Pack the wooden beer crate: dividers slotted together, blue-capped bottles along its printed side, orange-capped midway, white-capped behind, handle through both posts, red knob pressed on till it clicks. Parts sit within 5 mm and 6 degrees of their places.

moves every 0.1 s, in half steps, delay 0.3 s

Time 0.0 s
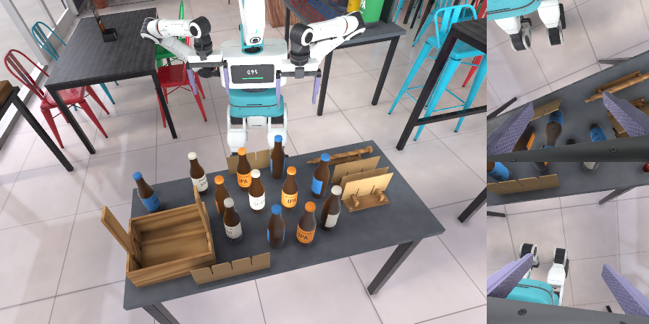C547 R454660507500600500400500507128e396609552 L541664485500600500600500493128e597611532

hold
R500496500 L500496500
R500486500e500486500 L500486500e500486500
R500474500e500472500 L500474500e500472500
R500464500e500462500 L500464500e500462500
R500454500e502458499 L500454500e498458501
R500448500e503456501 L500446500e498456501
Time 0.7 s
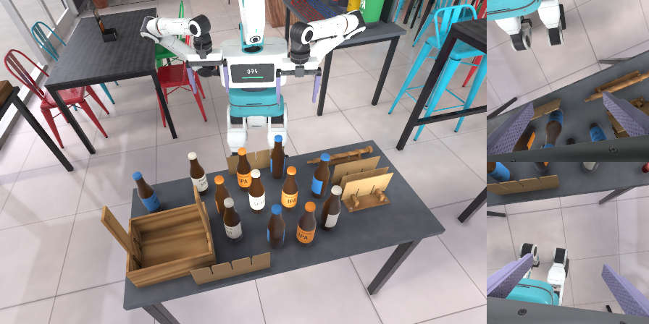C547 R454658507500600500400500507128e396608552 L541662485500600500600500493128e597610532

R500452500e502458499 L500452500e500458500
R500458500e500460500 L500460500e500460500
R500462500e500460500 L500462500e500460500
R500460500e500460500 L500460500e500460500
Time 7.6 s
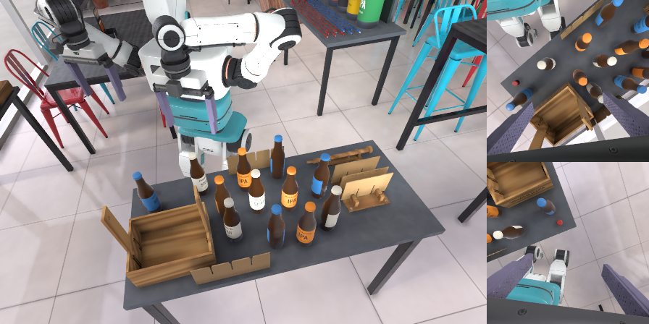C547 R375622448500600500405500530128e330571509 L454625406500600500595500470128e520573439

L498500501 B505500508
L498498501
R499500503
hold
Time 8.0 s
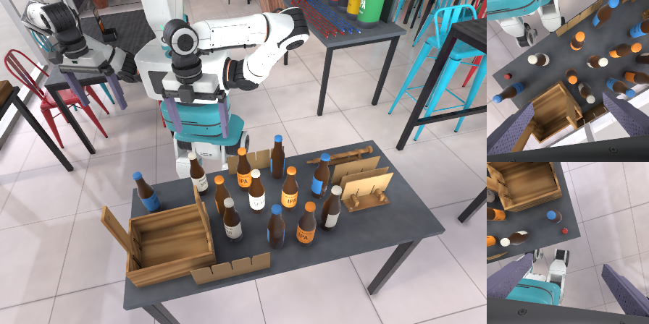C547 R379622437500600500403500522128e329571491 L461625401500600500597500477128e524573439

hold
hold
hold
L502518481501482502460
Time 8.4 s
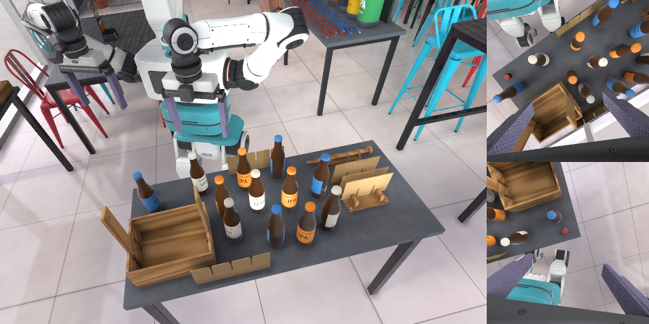C547 R379622437500600500403500523128e328571491 L461625401500600500597500477128e524573439

L505538462499464503460
L509554442500448504460
L508562433500438504500
L509566430501436506460e500530469
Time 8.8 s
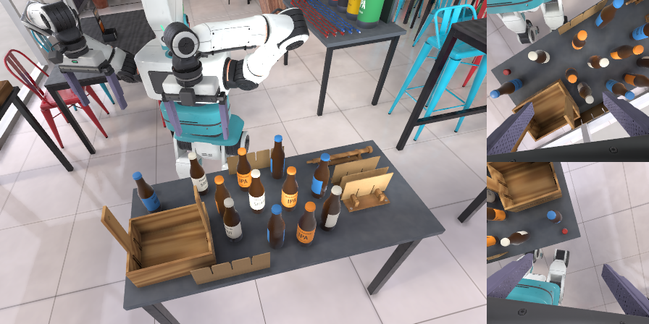C547 R379622437500600500403500523128e328571491 L461628399499600500599501487128e524573438

L508566431501436506460e503540462
L508568428501434506460e501542462
L508568428501434506460e499544462
L509572430501434506460e497548463
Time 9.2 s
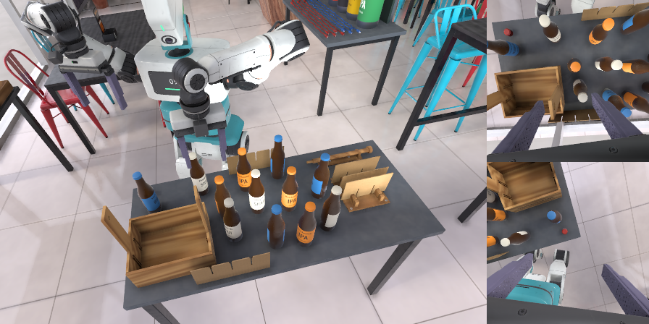C547 R379622437500600500403500523128e328571491 L463641384496600500595504532088e524578432

L509576430503436505468e492544466
L509580435503440505500e492550466
L509584437503442505500e490552467
L509588439503444505500
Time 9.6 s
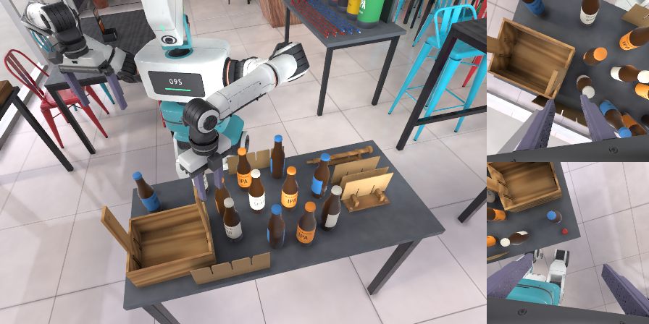C547 R379622437500600500403500523128e328571491 L465657369492600499567506574048e523588424

L508588440503446505500
L506588441503446505500
L506584441505446506500e474564471
L504576446505450506500
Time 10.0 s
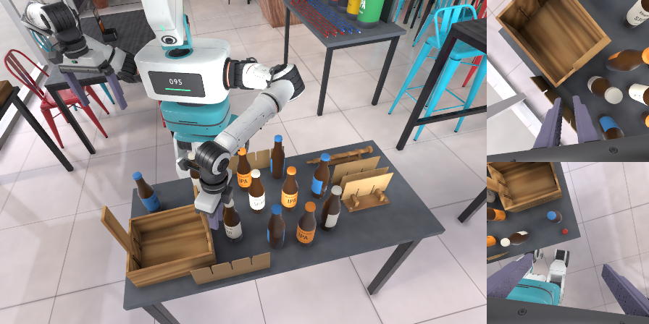C547 R379622437500600500403500523128e328571491 L467676355489599499529505596020e520599416

L504568455503458505500
L502550470499474503500
L501534484500486500500
L498518492
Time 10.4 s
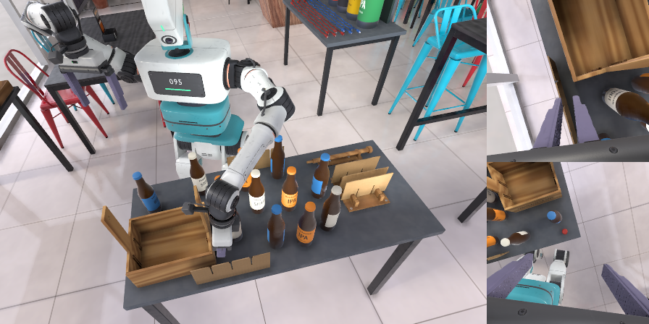C547 R379622437500600500403500523128e328571491 L468694343485599499490500599020e513612410

hold
hold
hold
L500514500498500501500
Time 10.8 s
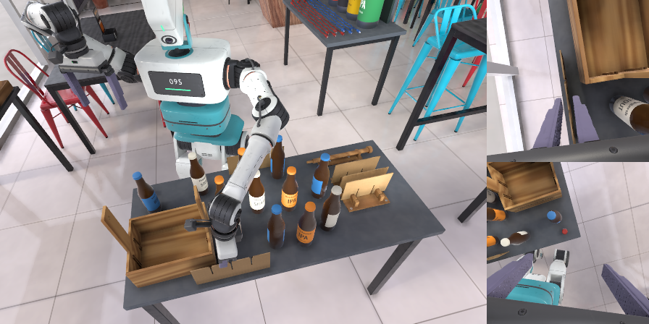C547 R379622437500600500403500523128e328571491 L468701340485599498480499598020e510618408

L500530500
L500538500
L499536498
L500532500
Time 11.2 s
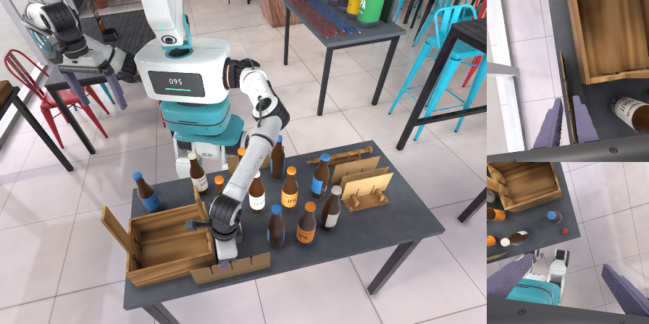C547 R379622437500600500403500523128e328571490 L468703340485599497480500598020e510618408

L500526500
L500514500
L500504500
hold
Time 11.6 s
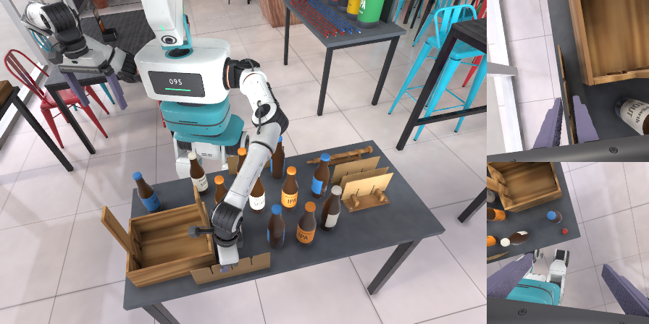C547 R379622437500600500403500523128e328571490 L468710339485599497480500598020e509623407

hold
L500500500500500500480
hold
hold
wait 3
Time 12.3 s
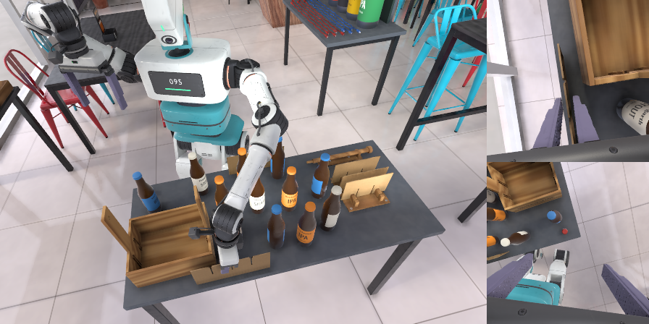C547 R379622437500600500403500523128e328571490 L468711339485599497480500598020e509624407

L500486500
L500460500
L494432501
L484414504
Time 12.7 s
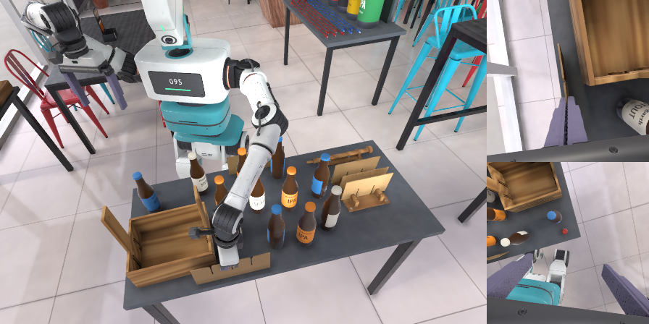C547 R379622437500600500403500523128e328571490 L468711339485599497480500598002e509624407

L468410507
L448414513502500499500
L434424516e458458501
L423436517501498497500
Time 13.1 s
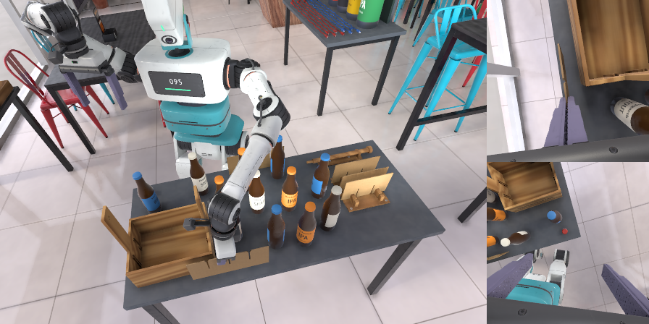C547 R379622437500600500403500523128e328571490 L467698340485599496480501598002e510617408

L416450520501498497500
L408460522
L405466521501498497500
L405468521
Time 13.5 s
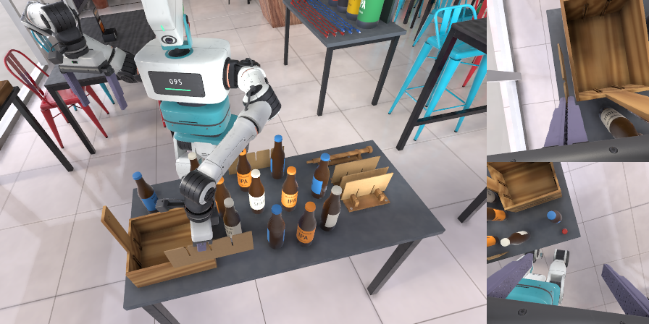C547 R379622437500600500403500523128e328571490 L453681343486599497479500598002e502608409

L404476524
L405484526499500498500
L424506527
L455534527
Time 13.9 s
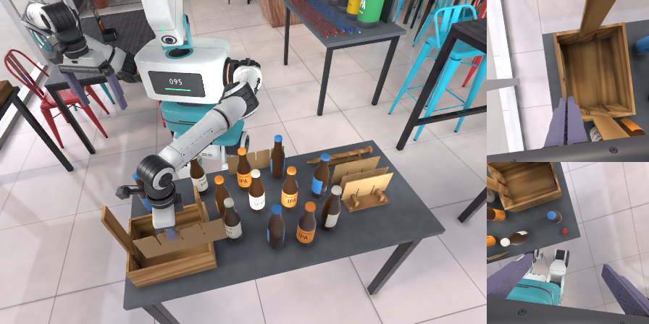C547 R379622437500600500403500523128e328571490 L433673348488599497478500598002e487605409

L483548520
L496542513
L498526510e505500497
L498510505e500496500
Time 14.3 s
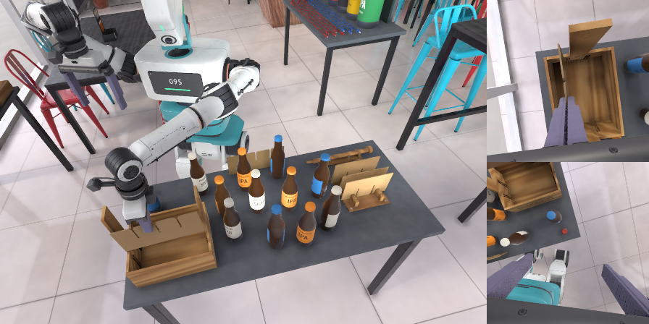C547 R378622437500600500403500523128e328571490 L417674354489599497478501598002e476607411

hold
hold
hold
L503504501
